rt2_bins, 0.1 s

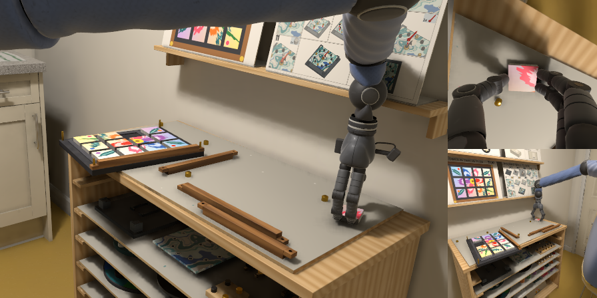R 743 -629 34, 0 0 -100, -99 -12 0, 53, tips 0 -38 176, 15 37 178, -15 37 178. Base. Camera -245 -902 493, 80 50 -33, 55 -83 7

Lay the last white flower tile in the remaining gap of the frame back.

0 128 130 139 128 128 129 192 128 128 128 128 128 128 128 128 128 128 128 128
